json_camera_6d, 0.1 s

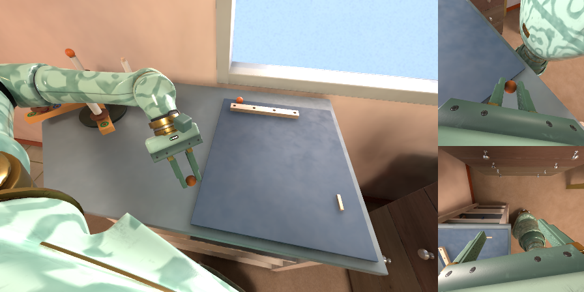R 455 117 131, 0 61 79, 5 79 -61, 110. L -67 77 406, 32 91 26, -87 39 -30, 25. Base. Head 30 52. Camera 433, 0 -62 -79
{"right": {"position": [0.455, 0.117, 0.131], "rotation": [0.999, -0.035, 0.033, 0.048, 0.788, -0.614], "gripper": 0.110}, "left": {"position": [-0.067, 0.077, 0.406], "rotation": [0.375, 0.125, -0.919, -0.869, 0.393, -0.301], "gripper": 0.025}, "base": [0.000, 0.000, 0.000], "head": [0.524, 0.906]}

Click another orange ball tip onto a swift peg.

{"right": {"position": [0.456, 0.117, 0.132], "rotation": [0.999, -0.035, 0.033, 0.048, 0.788, -0.614], "gripper": 0.110}, "left": {"position": [-0.093, 0.039, 0.418], "rotation": [0.485, 0.066, -0.872, -0.770, 0.505, -0.390], "gripper": 0.014}, "base": [0.000, 0.000, 0.000], "head": [0.524, 0.907]}
